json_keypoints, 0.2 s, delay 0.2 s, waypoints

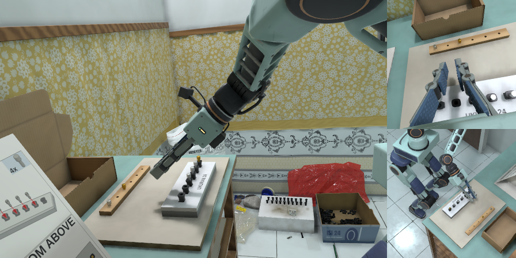R 548 -184 96, 74 -15 -66, -20 -98 -1, 19. Base. Camera 456 513 396, 1 -96 -29, -99 2 -11
{"arm": {"points": [459.1, -166.1, 174.9, 551.8, -164.9, 96.4, 543.9, -202.8, 96.0]}, "base": [0.0, 0.0, 0.000]}

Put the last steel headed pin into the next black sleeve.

{"arm": {"points": [546.3, -154.8, 172.3, 639.0, -145.2, 94.3, 634.5, -183.8, 93.9]}}
